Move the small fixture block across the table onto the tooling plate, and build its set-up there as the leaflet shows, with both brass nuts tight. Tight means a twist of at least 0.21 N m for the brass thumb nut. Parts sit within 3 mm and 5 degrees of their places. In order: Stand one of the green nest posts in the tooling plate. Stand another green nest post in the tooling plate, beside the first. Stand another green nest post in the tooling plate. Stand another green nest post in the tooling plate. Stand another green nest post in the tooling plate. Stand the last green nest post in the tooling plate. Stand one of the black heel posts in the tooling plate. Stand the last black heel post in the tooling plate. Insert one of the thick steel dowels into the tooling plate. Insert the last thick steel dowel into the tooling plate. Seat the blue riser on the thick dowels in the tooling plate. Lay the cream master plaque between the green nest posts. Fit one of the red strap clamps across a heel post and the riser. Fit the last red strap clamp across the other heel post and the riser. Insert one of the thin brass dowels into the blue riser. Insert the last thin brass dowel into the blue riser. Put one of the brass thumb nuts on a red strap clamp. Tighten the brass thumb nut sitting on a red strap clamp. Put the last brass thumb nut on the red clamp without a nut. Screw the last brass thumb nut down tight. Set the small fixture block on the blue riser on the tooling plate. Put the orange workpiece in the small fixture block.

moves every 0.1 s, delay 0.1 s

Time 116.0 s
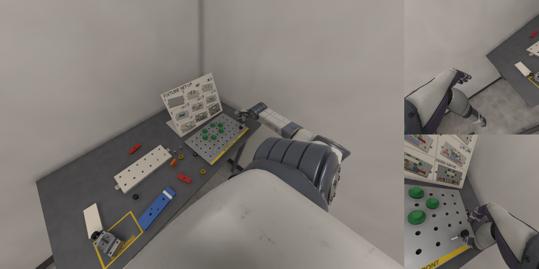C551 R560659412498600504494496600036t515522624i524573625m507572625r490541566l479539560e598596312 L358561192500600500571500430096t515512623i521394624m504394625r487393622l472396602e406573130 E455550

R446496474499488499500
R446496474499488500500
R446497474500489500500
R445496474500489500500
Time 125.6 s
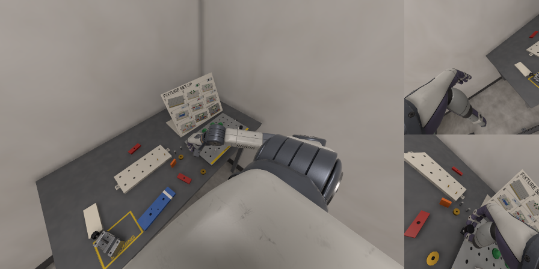C551 R491653352499600500422499563017t515531624i524562625m506562625r490543556l478542551e590601320 L358560192500600500571500430096t515512623i521394624m504394625r487393622l472396602e406573130 E455550

R553510513500506500500
R538524509500504500500
R522535504500503499500
R508536502
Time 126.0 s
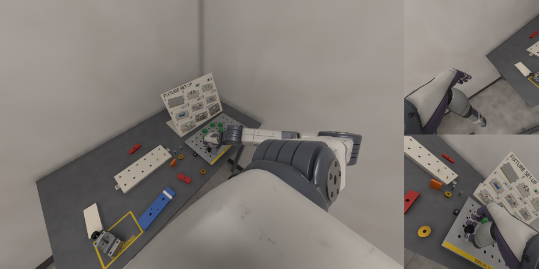C551 R509659356499600501427499568017t515531624i524562625m506562625r490543556l478542551e602588313 L358560192500600500571500430096t515512623i521394624m504394625r487393622l472396602e406573130 E455550

R502527501
R499514500
R500505499
hold
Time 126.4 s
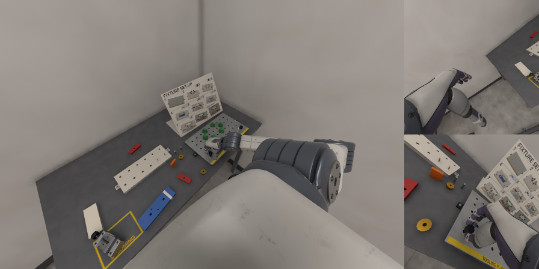C551 R510668356500600501428499569017t515531624i524562625m506562625r490543556l478542551e601594310 L358560192500600500571500430096t515512623i521394624m504394625r487393622l472396602e406573130 E455550

hold
Rt502511497
hold
hold
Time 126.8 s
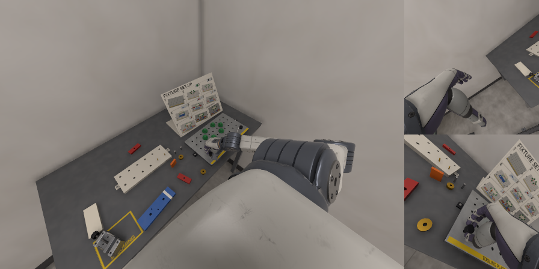C551 R510668356500600501428499569017t515531624i524562625m506562625r490543556l478542551e601594309 L358560192500600500571500430096t515512623i521394624m504394625r487393622l472396602e406573130 E455550

hold
R500500500500500501500
R500501501500500502500
R500503501500500502500
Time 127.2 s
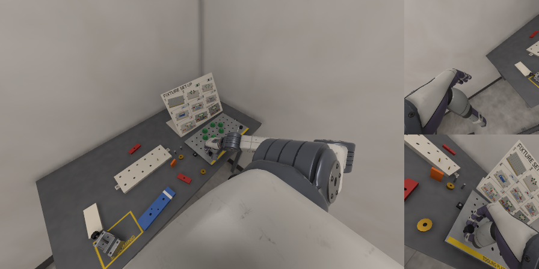C551 R510668356499600501428499569017t516530624i524562625m506562625r490543556l478542551e601594309 L358560192500600500571500430096t515512623i521394624m504394625r487393622l472396602e406573130 E455550

R500505501
R500505500500500501500
R500504500
hold
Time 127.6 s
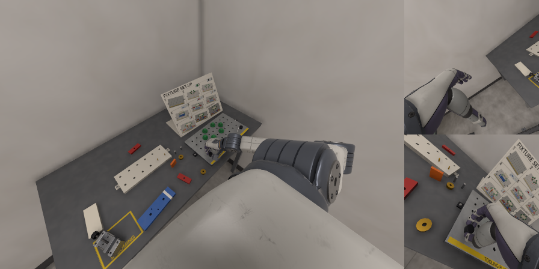C551 R510670357497600501428497569017t516530624i524562625m506562625r490543556l478542551e601595309 L358560192500600500571500430096t515512623i521394624m504394625r487393622l472396602e406573130 E455550

Rt500511497
R500501500
hold
R500501500
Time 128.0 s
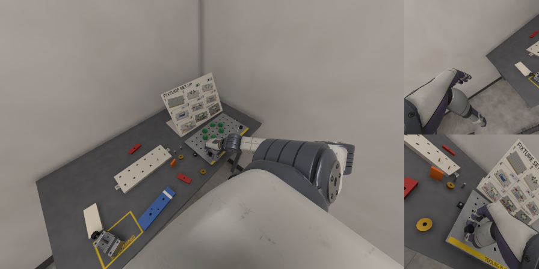C551 R510670357497600501428497569017t516530624i524562625m506562625r490543556l478542551e601595308 L358560192500600500571500430096t515512623i521394624m504394625r487393622l472396602e406573130 E455550

hold
hold
R500502500
R500505500
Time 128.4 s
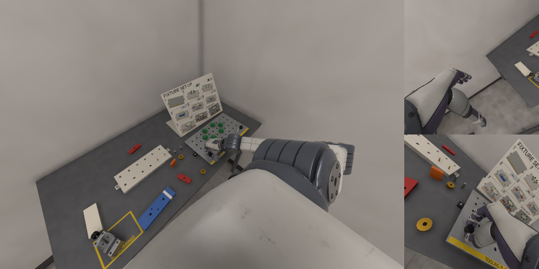C551 R510670357497600501428497569017t516530624i524562625m506562625r490543556l478542551e601595308 L358560192500600500571500430096t515512623i521394624m504394625r487393622l472396602e406573130 E455550

R500507500
R500507500t500508498i499496499m500495498
Rt500503499i500499499m500498499
Rt500499500i500501500m500501500
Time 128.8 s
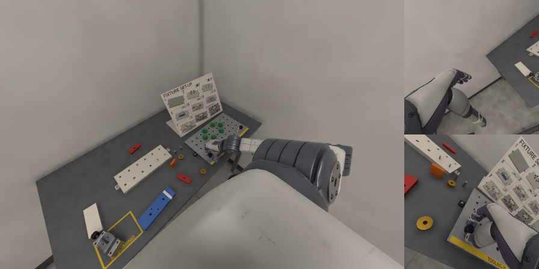C551 R510673357497600501428498569017t516530624i524562625m506562625r490543556l478542551e600596308 L358560192500600500571500430096t515512623i521394624m504394625r487393622l472396602e406573130 E455550

R500500500t500497500i500503500m500503500
Rt500495500i500505500m500505500
Rt500494500i500506500m500506500r500499502l501498503
Rt500495500r500498506l500499503
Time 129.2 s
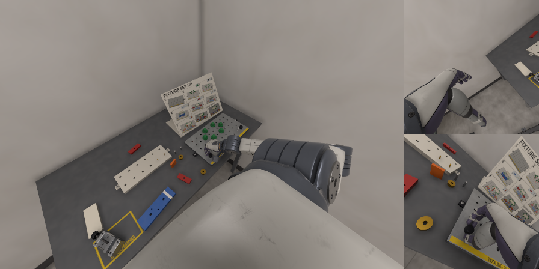C551 R510673357497600501428497569023t515527624i524565625m506565625r490543556l478542551e600597308 L358560192500600500571500430096t515512623i521394624m504394625r487393622l472396602e406573130 E455550

Rm500502500r500499504l500499504
hold
Rt500501500r500500502
Rl501498503
Rr500500502l501498503
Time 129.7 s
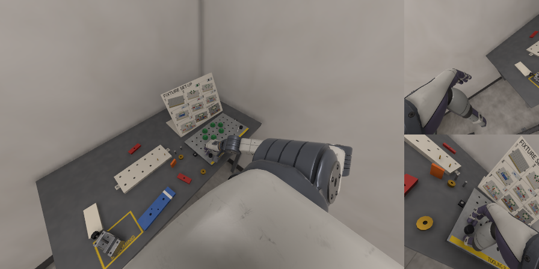C551 R510673357497600501428497569031t515523624i524570625m506570625r490541562l478540556e600597308 L358560192500600500571500430096t515512623i521394624m504394625r487393622l472396602e406573130 E455550

Rr500500502l501499503
Rt499501500r500500502
R500497500i499500500r500500502
R500490500
R499479500r500499501
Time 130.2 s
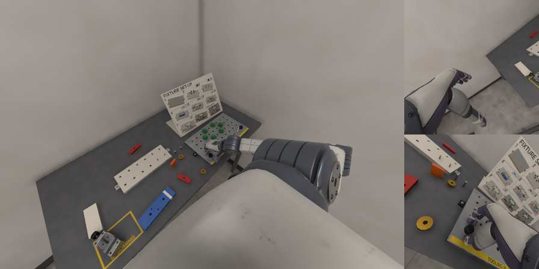C551 R510673357497600501428497569030t515524624i524570625m506570625r490541564l479539559e600596308 L358560192500600500571500430096t515512623i521394624m504394625r487393622l472396602e406573130 E455550

R499468500
R489464503500502500500t501502500m500499500e501486515
R473466509500505499500t501507499i500497500m500497499r500500499l500500499e487503522
R457474515499507499500t500501500i501500500m500499500r500500501l500500501e469525525
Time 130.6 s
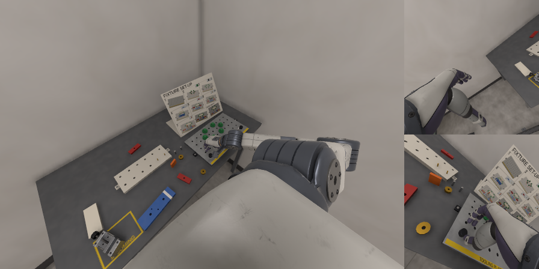C551 R509662357497600501428497570029t515525624i523570625m506569625r490540566l479539559e602591311 L358560192500600500571500430096t515512623i521394624m504394625r487393622l472396602e406573130 E455550

R448482518499508499500t500505499i500498499m500497499r500500499l500500499e456539523
R444489518499509499500t500500501i500497500m500498500r500500501l500500501e446545520
R443494518500509499500t500503500i500498500m500499500r500500499l501500500
R443498518500509499500t500506499i500497500m500498500r500500498l501501498
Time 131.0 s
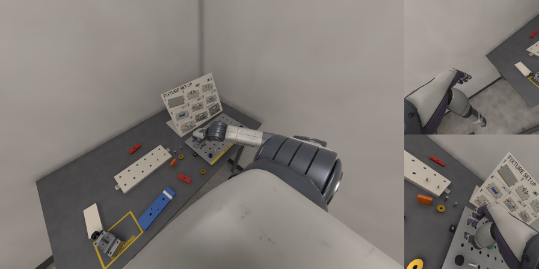C551 R491654363499600500436499577022t515530624i524567625m506566625r490540565l478539559e587604319 L358561192500600500571500430096t515512623i521394624m504394625r487393622l472396602e406573130 E455550

R443502518500509500500t500499500i500499500m500499500r500500501l501500500
R451511515500508500500r500500501l500500501
R465526510500506500500
R482533506
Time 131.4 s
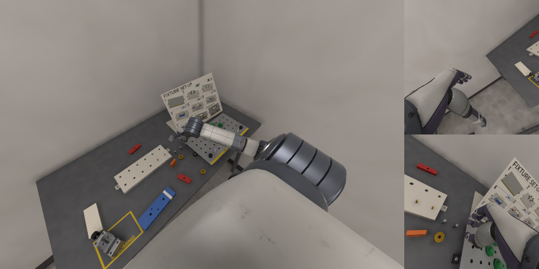C551 R471655369499600500445500583018t515531624i524565625m506565625r490540565l479539559e562618324 L358561192500600500571500430096t515512623i521394624m504394625r487393622l472396602e406573130 E455550

R494530502
R500519501
R501510499
hold
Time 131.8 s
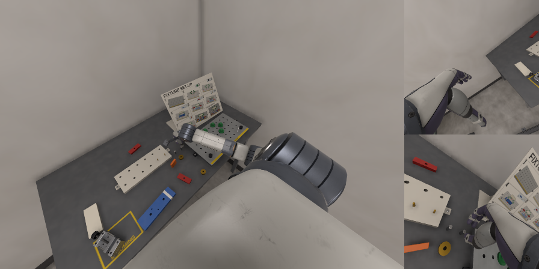C551 R464666371500600499448500585021t515529624i524565625m506565625r490540566l479539560e555622321 L358561192500600500571500429096t515512623i521394624m504394625r487393622l472396602e406573130 E455550

hold
hold
hold
hold
hold
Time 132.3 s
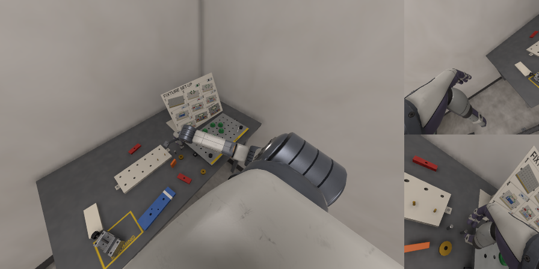C551 R464667371500600500448500585021t515529624i524565625m506565625r490540566l479539560e556622321 L358561192500600500571500430096t515512623i521394624m504394625r487393622l472396602e406573130 E455550

hold
R500504501500501499500
R501509501
R500513500
R500514499
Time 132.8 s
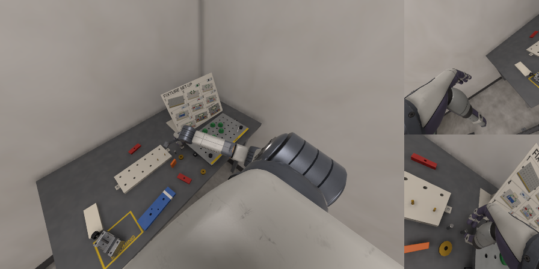C551 R465669371500600500449500586021t515529624i524565625m506565625r490540566l479539560e555622321 L358561192500600500571500430096t515512623i521394624m504394625r487393622l472396602e406573130 E455550

R500513499
R501511500
hold
hold
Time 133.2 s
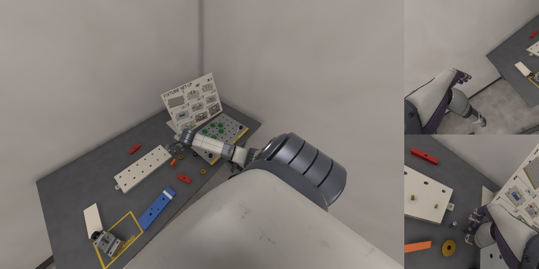C551 R465674371500600500449501586021t515529624i524565625m506565625r490540566l479539560e555623319 L358561192500600500571500430096t515512623i521394624m504394625r487393622l472396602e406573130 E455550

hold
Rt500505500i500496500m500496500
hold
Rt500505500i500496500m500496500
Rt500505500i500496500m500496500
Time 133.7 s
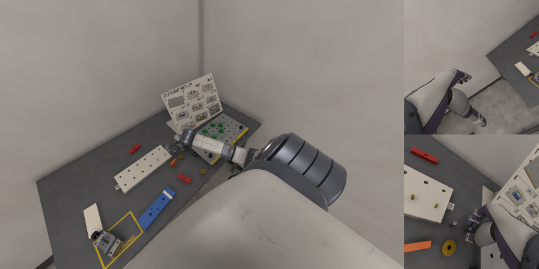C551 R465674371500600500449500586015t515532624i524562625m506562625r490540566l479539560e555624319 L358561192500600500571500430096t515512623i521394624m504394625r487393622l472396602e406573130 E455550

Rt500504500i500496500m500496500
Rt500504500i500496500m500496500
Rt500505500i500496500m500496500
Ri500495500m500496500
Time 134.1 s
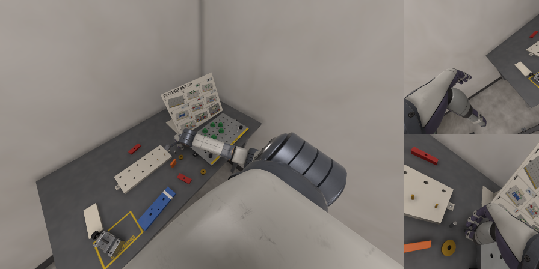C551 R465674371500600500449500586005t515537625i524558625m506557625r490540566l479539560e555624319 L358561192500600500571500430096t515512623i521394624m504394625r487393622l472396602e406573130 E455550

Rt500500499i500498500m500496500
Rt500505498i499499499m500499499
Rt501510496i499498498m500498498r500500497l500500498
Rt501511497i499497499l501500497
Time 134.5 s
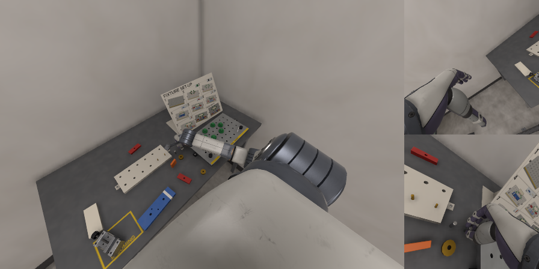C551 R465674371500600500449500586002t515538624i524556625m506555625r490540566l479539560e555624319 L358561192500600500571500430096t515512623i521394624m504394625r487393622l472396602e406573130 E455550

Rt501508498i499496499r500500497
Rm500497499r500500497l501501497
Ri499495498r500500497
Rr500500497l500500498
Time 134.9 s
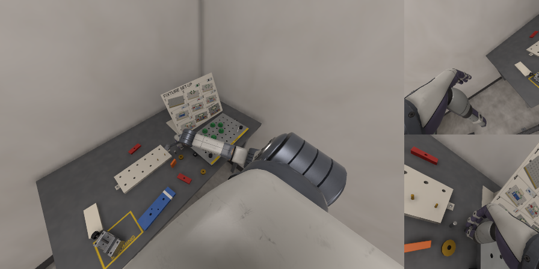C551 R465674371500600500449500586001t515540624i524557626m506556625r490540562l479540556e555624319 L358561192500600500571500430096t515512623i521394624m504394625r487393622l472396602e406573130 E455550

Rr500500497l500500498
hold
Rr500501497l500501498
hold
hold
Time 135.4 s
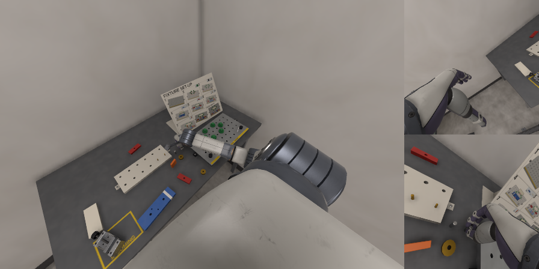C551 R465674371500600500449500586001t515540624i524556625m506555625r490540558l479540553e555624319 L358561192500600500571500430096t515512623i521394624m504394625r487393622l472396602e406573130 E455550

Rr500501499l500501499
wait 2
R500496500r499502499
R500491500
R500487501
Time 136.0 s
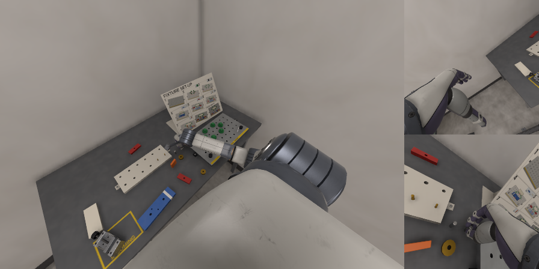C551 R465673371500600500449500586001t515540624i524556625m506555625r490543556l478542551e555623319 L358561192500600500571500430096t515512623i521394624m504394625r487393622l472396602e406573130 E455550

R500487500
R500485500
R500482500
R502472501e504492511
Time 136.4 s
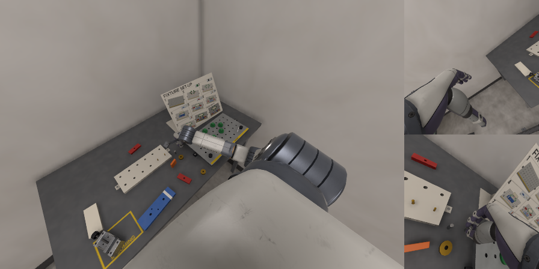C551 R465668371500600500449500586001t515540624i524556625m506555625r490543556l478542551e555623320 L358561192500600500571500430096t515512623i521394624m504394625r487393622l472396602e406573130 E455550

R507463502
R523465506500502500500
R540475511500504500500
R554486514500505500500
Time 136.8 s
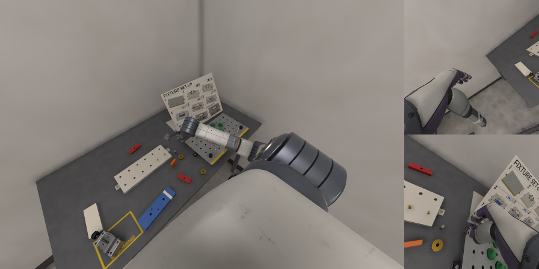C551 R470655373500600500450500587001t515540624i524556625m506555625r490543556l478542551e559619324 L358561192500600500571500430096t515512623i521394624m504394625r487393622l472396602e407573130 E455550

R558491515500505500500
R558495515500505500500
R558496515500506500500
R558497515500506500500
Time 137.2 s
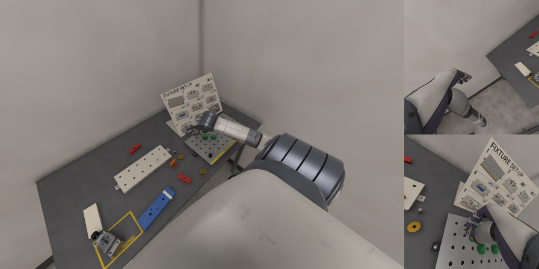C551 R492652379500600500456500590001t515540624i524556625m506555625r490543556l478542551e577610323 L358560192500600500571500430096t515512623i521394624m504394625r487393622l472396602e406573130 E455550

R558498514501506500500
R558500514501505500500
R559502514502505500500
R559503514502505500500
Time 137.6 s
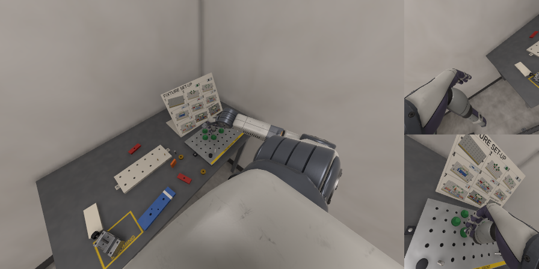C551 R515651384499600501463498593001t515540624i524556625m506555625r490543556l478542551e593599317 L358561192500600500571500430096t515512623i521394624m504394625r487393622l472396602e406573130 E455550

R558505513503506501500
R558508513503506501500m499496498
R554514512503505501500
R538526509502504500500e505501486
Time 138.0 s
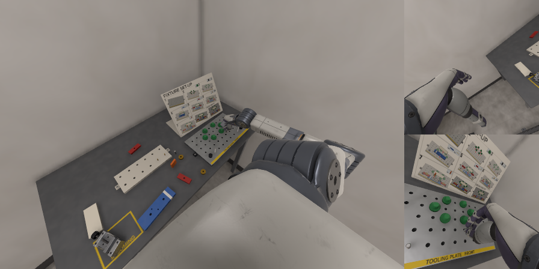C551 R538653390498600505470495595000t515540624i524556625m506555625r490543556l478542551e602594306 L358561192500600500571500430096t515512623i521394624m504394625r487393622l472396602e406573130 E455550

R521536505
R507535502
R501527501
R499514500
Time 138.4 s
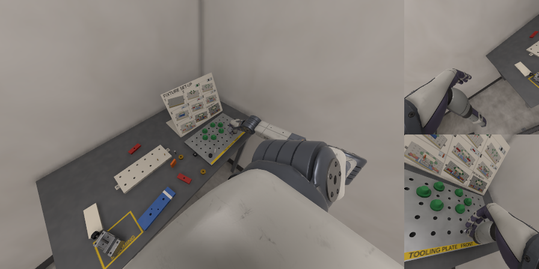C551 R545665392498600506473494596000t515540624i524556625m506555624r490543556l478542551e603596302 L358561192500600500571500430096t515512623i521394624m504394625r487393622l472396602e406573130 E455550

hold
hold
R500500500
hold
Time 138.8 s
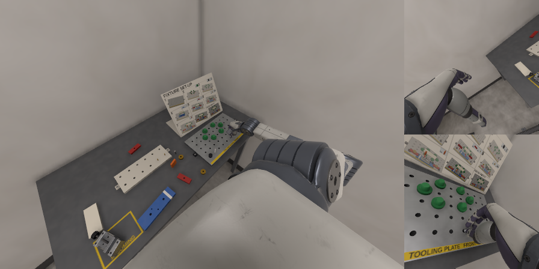C551 R545668392498600506473493596000t515540624i524556625m506555624r490543556l478542551e601598302 L358561192500600500571500430096t515512623i521394624m504394625r487393622l472396602e406573130 E455550

hold
hold
hold
R500500500499500501500
R500501500499500502500
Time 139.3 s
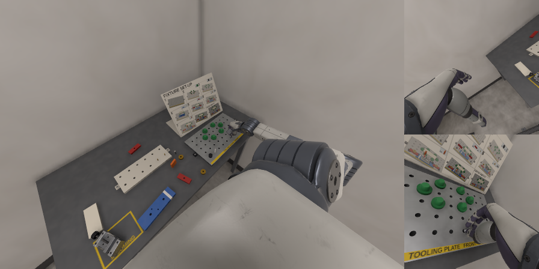C551 R545668392498600506473493596000t515540624i524556625m506555624r490543556l478542551e601598302 L358561192500600500571500430096t515512623i521394624m504394625r487393622l472396602e406573130 E455550

R501503501498500502500
R501504500499500502500
R500505501499500501500
R500505500t499507498i499495499
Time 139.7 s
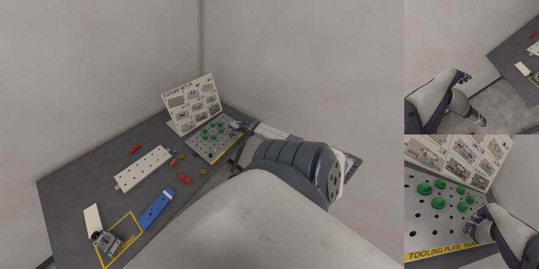C551 R545669392496600505473494596000t515540624i524556625m506555624r490543556l478542551e602597303 L358561192500600500571500430096t515512623i521394624m504394625r487393622l472396602e406573130 E455550

R499503500
hold
hold
Rt501508497i499496498m500497499
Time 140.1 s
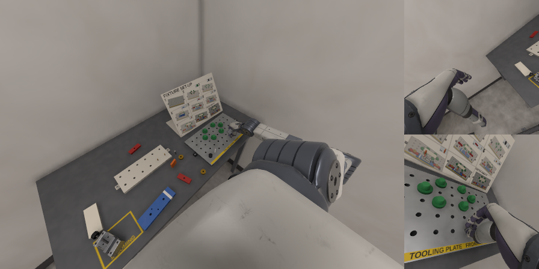C551 R545670392496600504473495596000t514540624i524555626m506555624r490543556l478542551e601598303 L358561192500600500571500430096t515512623i521394624m504394625r487393622l472396602e406573130 E455550

hold
hold
R500503500
R500506500
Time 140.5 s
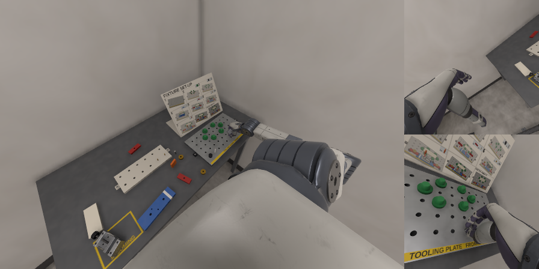C551 R545670392496600504473495596000t515541624i524556625m506555625r490543556l478542551e601598303 L358561192500600500571500430096t515512623i521394624m504394625r487393622l472396602e406573130 E455550

R501508500
R501507500i499496499
R500504500t501503498i499499499m501500499r500499502l501499501
Rt501496500i500503500m501504500r500499504l501499504
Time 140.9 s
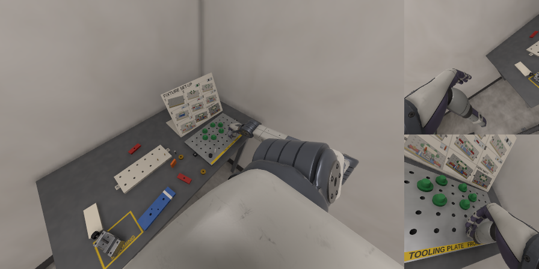C551 R545673392496600504473495596000t515541624i524556625m506555625r490543556l478542551e600599303 L358561192500600500571500430096t515512623i521394624m504394625r487393622l472396602e406573130 E455550

Rt500491500i500506500m501507500r501497507l501498507
R500500500t500490501i500506500m500507501r500498507
Rt500494501r500499505l500500503
Rr500500502l500500502
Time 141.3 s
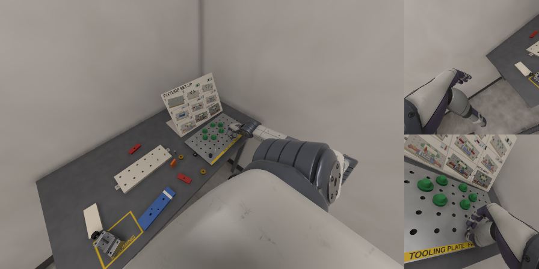C551 R545673392496600504473495596015t515532624i524562625m506562625r490540564l479539558e600599303 L358561192500600500571500430096t515512623i521394624m504394625r487393622l472396602e406573130 E455550

Rr500500502
hold
Rt500499500
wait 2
R500493500
R500485500
R499473500
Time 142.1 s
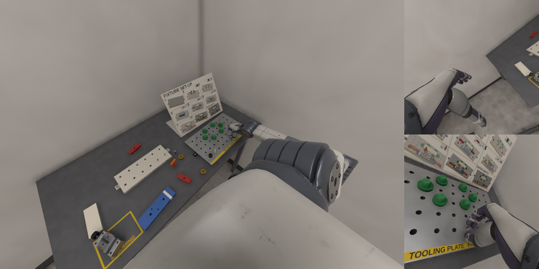C551 R545672392496600504473495596017t515531625i524563625m506563625r490540566l479539560e601599303 L358561192500600500571500430096t515512623i521394624m504394625r487393622l472396602e406573130 E455550

R496466499t500498500i500502500m500502500
R481466494500498500500
R464473489500497500500t500498500m500502500
R450482485499496499500e490506514
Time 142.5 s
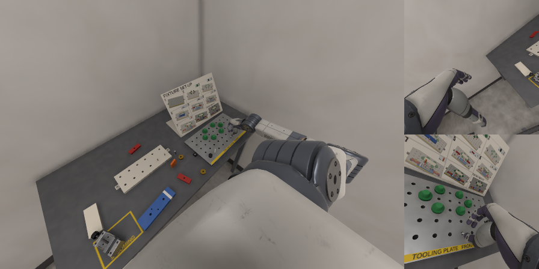C551 R543661391496600504472495596020t515529625i524564625m506564625r490540566l479539560e603595304 L358561192500600500571500430096t515512623i521394624m504394625r487393622l472396602e406573130 E455550

R445489484499496499500e486510518
R444493483499495499500
R444495482499495499500
R444494483499495499500
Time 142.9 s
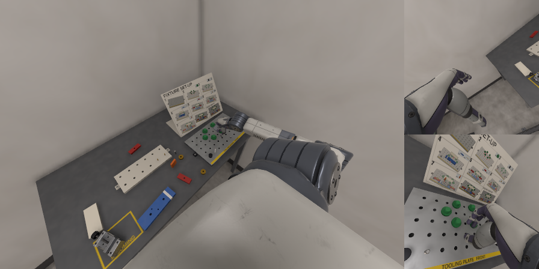C551 R523655385497600503467496594022t515528625i524565625m506565625r490540566l479539560e598599309 L358561192500600500571500430096t515512623i521394624m504394625r487393622l472396602e406573130 E455550

R444495483499495499500
R444497483499495500500
R443498482499495500500
R443499482499495499500
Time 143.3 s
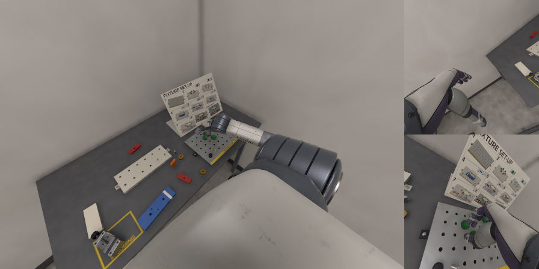C551 R504654379498600502461497592022t515528625i524565625m506565625r490540566l479539560e586607317 L358560192500600500571500430096t515512623i521394624m504394625r487393622l472396602e406573130 E455550

R444500482499495499500
R444501482499495499500
R444502483499495500500
R444503483499495500500
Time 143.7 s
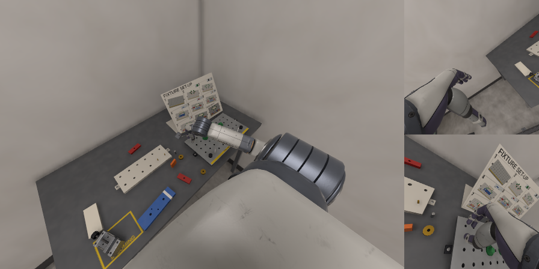C551 R479653371499600501455499589022t515528625i524565625m506565625r490540566l479539560e569617321 L358560192500600500571500430096t515512623i521394624m504394625r487393622l472396602e406573130 E455550

R446506483500495499500
R459518487500496499500
R474530492
R490533496
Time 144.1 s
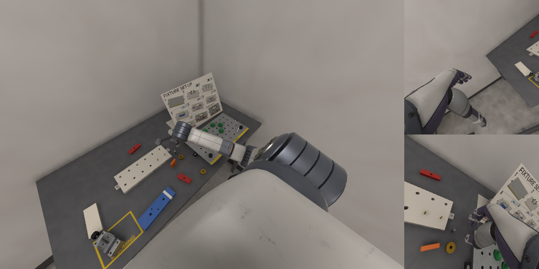C551 R459656364501600500449500586022t515528625i524565625m506565625r490540566l479539560e551623321 L358561192500600500571500430096t515512623i521394624m504394625r487393622l472396602e406573130 E455550

R497526498
R501514500
hold
R500501500
